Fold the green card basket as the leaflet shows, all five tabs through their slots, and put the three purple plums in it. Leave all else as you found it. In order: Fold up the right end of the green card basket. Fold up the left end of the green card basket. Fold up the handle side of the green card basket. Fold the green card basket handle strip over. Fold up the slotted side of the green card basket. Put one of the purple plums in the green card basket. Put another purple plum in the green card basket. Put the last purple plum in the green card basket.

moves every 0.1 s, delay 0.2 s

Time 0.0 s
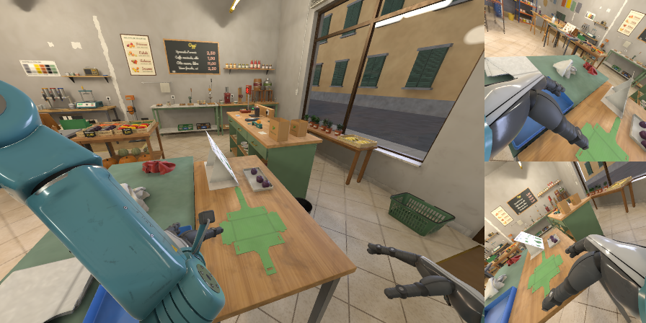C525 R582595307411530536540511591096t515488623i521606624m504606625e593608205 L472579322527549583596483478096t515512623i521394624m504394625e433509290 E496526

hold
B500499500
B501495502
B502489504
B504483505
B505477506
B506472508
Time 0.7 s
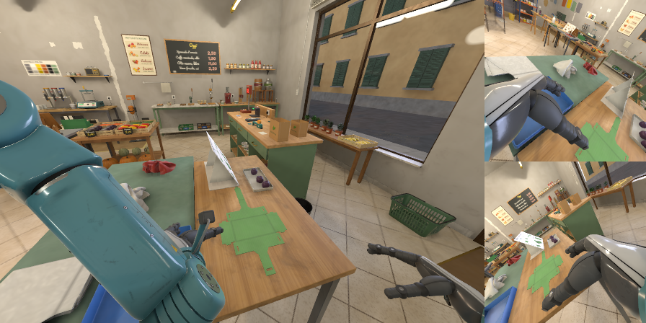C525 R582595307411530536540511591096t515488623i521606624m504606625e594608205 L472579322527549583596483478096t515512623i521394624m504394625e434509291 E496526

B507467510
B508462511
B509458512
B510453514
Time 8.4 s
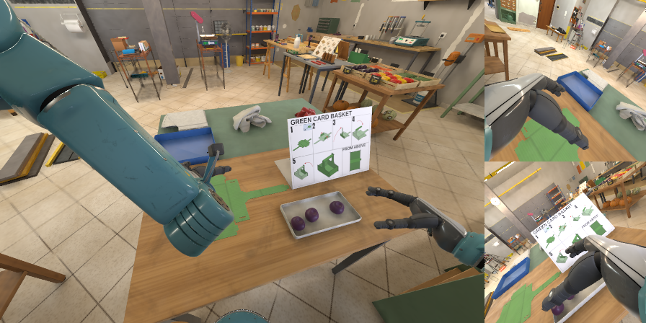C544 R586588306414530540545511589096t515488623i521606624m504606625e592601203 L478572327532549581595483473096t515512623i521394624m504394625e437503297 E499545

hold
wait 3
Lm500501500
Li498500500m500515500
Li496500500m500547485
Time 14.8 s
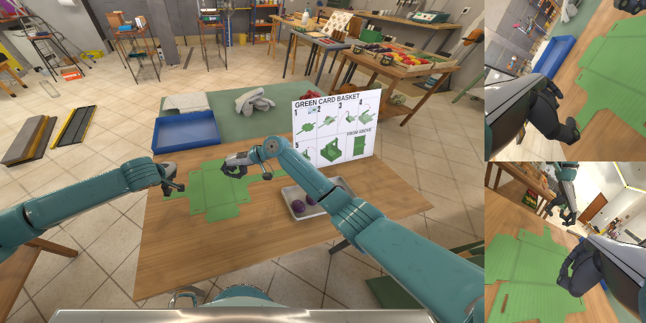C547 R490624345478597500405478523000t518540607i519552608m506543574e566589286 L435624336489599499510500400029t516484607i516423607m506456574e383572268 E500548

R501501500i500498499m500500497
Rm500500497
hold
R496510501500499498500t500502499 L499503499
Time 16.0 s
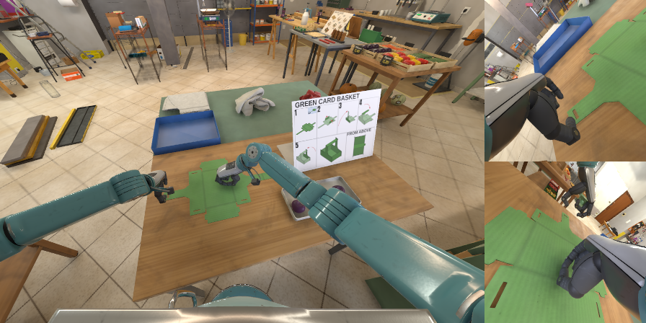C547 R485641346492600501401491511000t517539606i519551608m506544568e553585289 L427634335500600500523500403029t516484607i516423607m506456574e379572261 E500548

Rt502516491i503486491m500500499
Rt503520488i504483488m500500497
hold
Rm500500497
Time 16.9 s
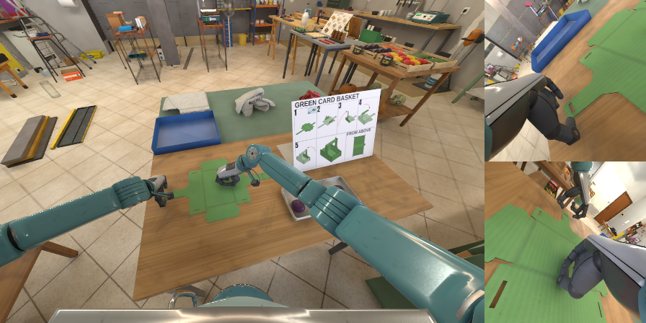C547 R484642347491600501401491511000t518540605i520550606m506545564e553584290 L425639334500600500523500403029t516484607i516423607m506456574e379573260 E500548

Rt502514493i503489493m500501497
Rt501509496i502493496
Rt501505498i501497498m500501498
Rt500501500i500501501
Rt500500501m500499503 L500505501
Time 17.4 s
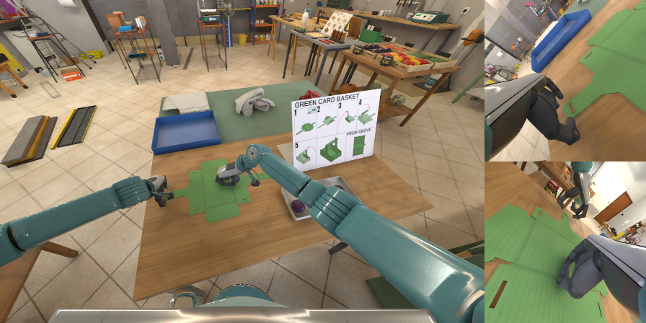C547 R484642347491600501401491511000t518539605i520550606m506546560e553584290 L425639334500600500523500403029t516484607i516423607m506456574e379573260 E500548

Rt500503499i500498500m500498505 L500509501
Rt501511495i502491495m500498506 L500509501
Rt503518490i504485490m500499503 L500507501
Rt503519489i504484489m500501500
Ri504484490m500501498 L499504500
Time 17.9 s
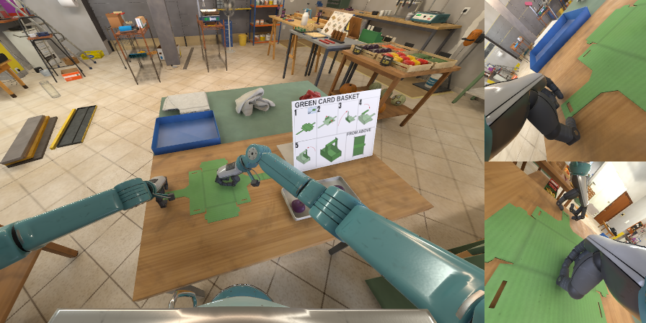C547 R484642347491600501401491511000t518539604i520550605m506544564e553584290 L425641334500600500523500403029t516484607i516423607m506456574e380575260 E500548

R500509499 Lt501496499i500503500
Lt502494499i501508500
Rt503520489i504484489m500500499 Li501510501
Lt501497500i501504500
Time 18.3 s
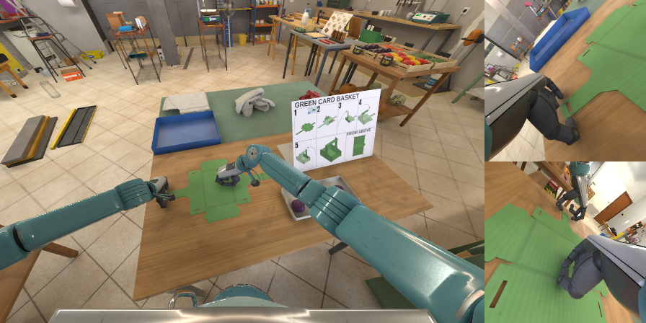C547 R484642347491600502401491511000t518540604i520550606m507545564e553584290 L425642334500600500523500403028t515483607i516423607m506456574e380575260 E500548

Lt500502501i500501501
Lt500495499i501505498m500500498
Lt500487497i502513495m500500497
Lt501480493i503518491m500500497
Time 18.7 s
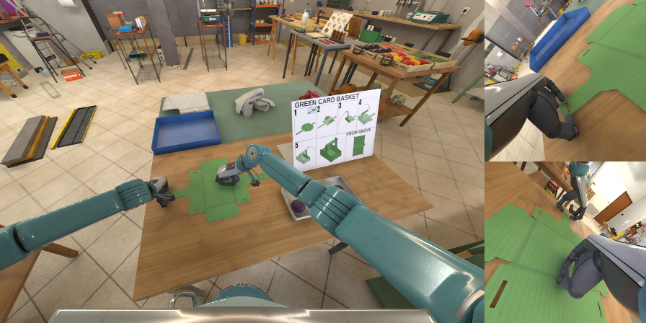C547 R484642347491600502401491511000t518540605i520550606m507545563e553584290 L425642334500600501523501403020t517479606i517431607m506456574e380575260 E500548

L499501501m500500497
L499494501t502480492i504520490m500500497
L500483502t502480493i504519491m500500497
L505467503t502481493m500500497
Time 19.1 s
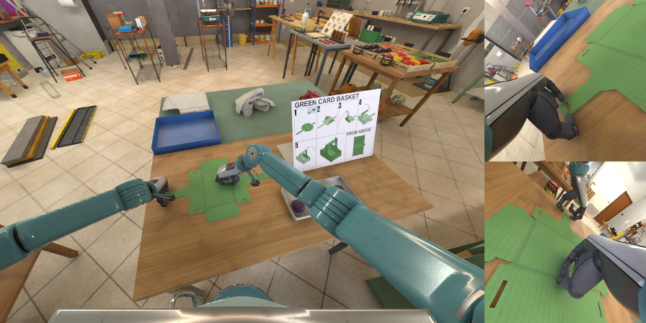C547 R484642347491600501401491511000t518540605i520550606m507545563e553584290 L425642334500600500523500403019t517477607i517431607m506456570e380575260 E500548

Rt503518490i504485490m500501499 L512455504t501482493i502517492m500500497
Rt502514493i503489493m500501497 L522451506t500484493i501516492m500500497e503490518
Rt501509496i502493496 L529453508t501485494i501514493m500500497
Rt501505498i501497498m500501498 L535459510t502487495m500500497
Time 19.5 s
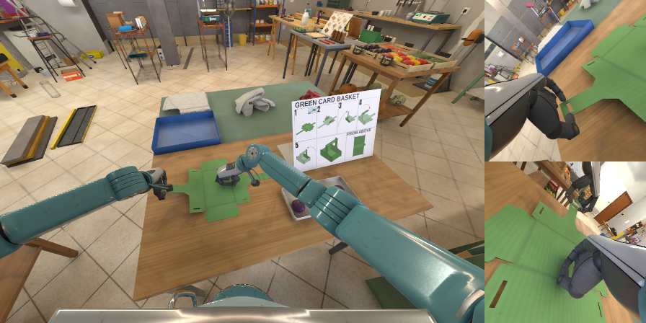C547 R484642347491600502401491511000t518540605i520550606m507546562e554584290 L428627335500600500524500403018t517477607i518432608m506456567e379571262 E500548

Rt500500501i500501501 L537465511t502490496i502510495
Rt501503499i501498500m500499503 L527479508t500497499i500504499m500500501
Rt501510495i502491495m500498505 Lt500501500i500499500m500500502
Rt502517490i503485490
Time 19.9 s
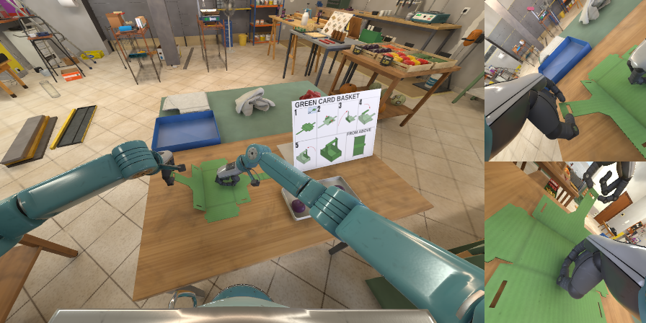C547 R484641347491600501401491511000t518540604i520551606m507547560e553584290 L442610338500600500523500403018t516477607i518432608m507456563e385570272 E500548

Rt503518489i504484489m500500501 Lt500503500i500497500
Lt499505500i499494500m500500503
Rt503519489 Lt500502499m500500506
Rm500500499 Li499497499m500500506
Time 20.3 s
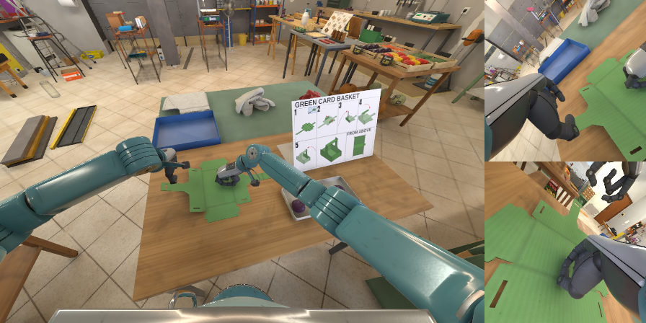C547 R484642347491600501401491511000t518540604i520550605m507545564e553584290 L443610338500600500523500403022t516479607i517430608m506456565e387571275 E500548

Ri504484489 L501500501m500500505
L506495503m500500503
L512491507500501500500t500497500i500503500m500500502
L515500522499505500500t501492500i501509500
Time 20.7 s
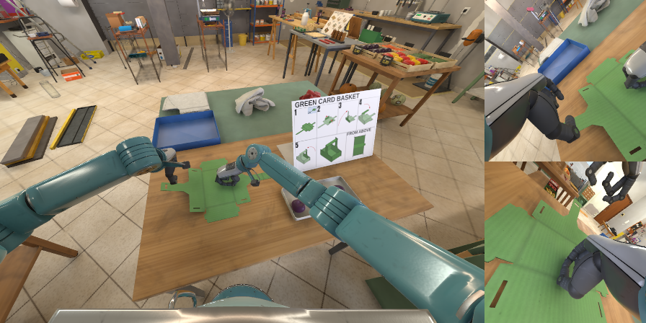C547 R484641347491600501401491511000t518540604i520550606m507545563e553584290 L443609338500600500523500403025t516481606i516426607m506456572e387571275 E500548

L516514537499510500500t501489500i501511500
L516522546499512500500i500505500e522502519
L517524547499513500500i500502500
L517523547499513500500t500501499i501504498m500500499
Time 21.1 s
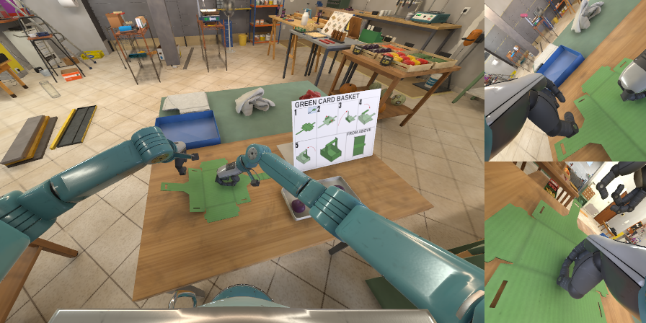C547 R484641347491600501401491511000t518540604i520550606m507545563e553584290 L450611349500600499514499401012t517472607i517435608m506456574e393572281 E500548

L516523547499514499500t500505500i500502500m500500501
L515524546500514499500t501500500i500502500
L513526542500512500500t500496499i500503499m499500500
L508535534500508500500t501488495i502511495m500500497
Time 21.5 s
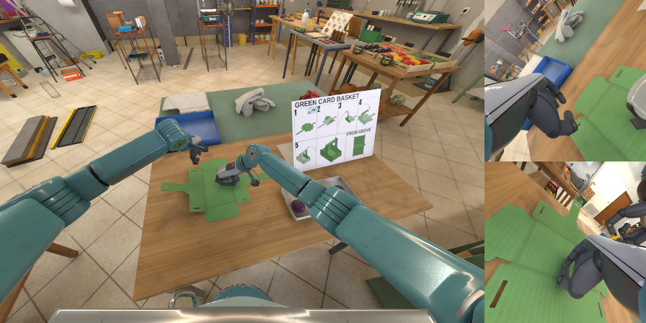C547 R484642347491600501401491511000t518540604i520550606m507545563e553584290 L457620368500600496495496400011t517472606i518437607m507456574e405573290 E500548

L503540526t500499500i500500501m499500500
L499530514m500500501
L499513506t500504503i499494503
hold
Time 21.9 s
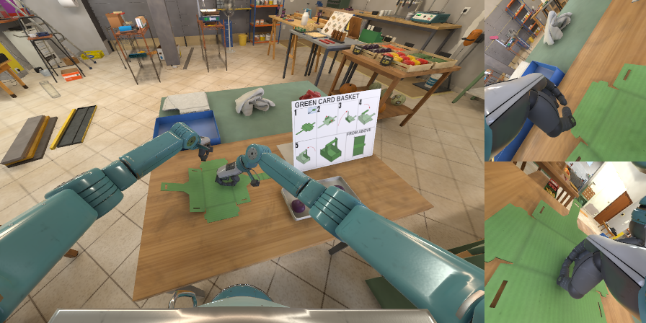C547 R484642347491600501401491511000t518540604i520550606m507545563e553584290 L460634380499600495485495401002t518466605i519442606m506456573e420573296 E500548

hold
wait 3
L500502501
hold
hold
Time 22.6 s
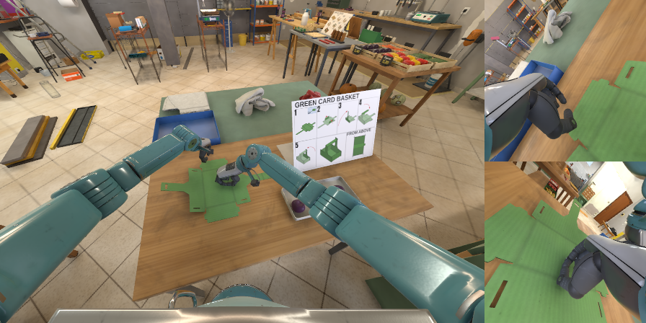C547 R484642347491600501401491511000t518540604i520550606m507545563e553584290 L460635381499600496485496401006t518469607i518438608m506456574e422574296 E500548

hold
L500509500
L500517498
L500517498500501500500
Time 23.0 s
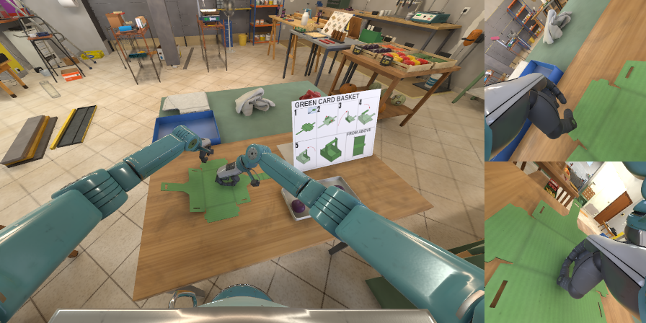C547 R484642347491600501401491511000t518540604i520550606m507545563e553584290 L460636381499600497486496401006t518469607i518438608m506456574e422574296 E500548

L500511499
L501507496
L502502492
L501498494
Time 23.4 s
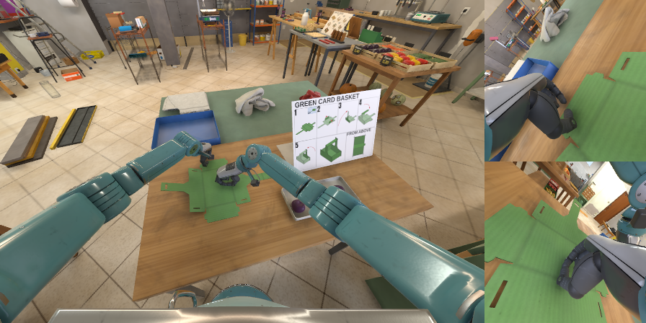C547 R484642347491600501401491511000t518540604i520550606m507545563e553584290 L460641380499600497485497401006t518468607i518437608m506456574e423576295 E500548

L500494497
L500490498e492495501
L501487497i501503498e491494501
L501487495i501504498
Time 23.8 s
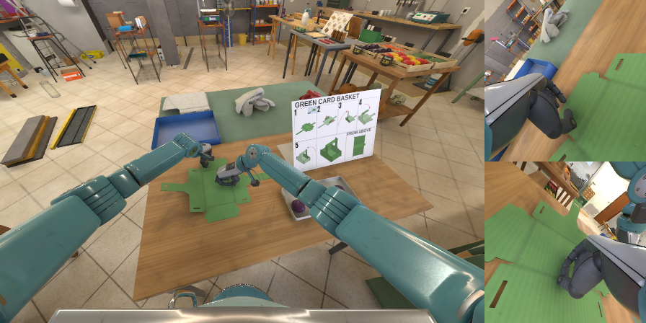C547 R484642347491600501401491511000t518540604i520550606m507545563e553584290 L461639377499600497485497401008t518468607i517435609m506456574e421577294 E500548

L502487493i501505498
L503488490
L503489488i501506498
L504492485i501506498
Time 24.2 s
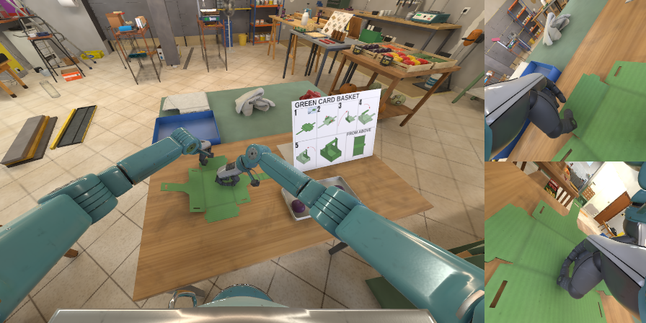C547 R484642347491600501401491511000t518540604i520550606m507545563e553584290 L461633375499600497485497401008t518469607i518435609m506456574e417575293 E500548

L504495484i501506498
L504498483
L504500482i500503500
L504503482
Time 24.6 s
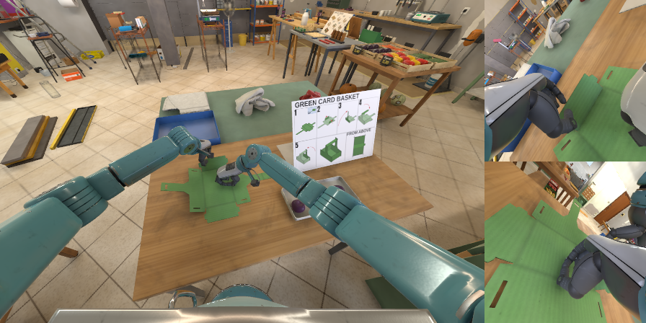C547 R484642347491600501401491511000t518540604i520550606m507545563e553584290 L463628370500600498485498401006t518469607i519439606m506456574e412575292 E500548

L503504483i499500502
L503507483i499498503
L503509484i499497503
L502512485i499496503
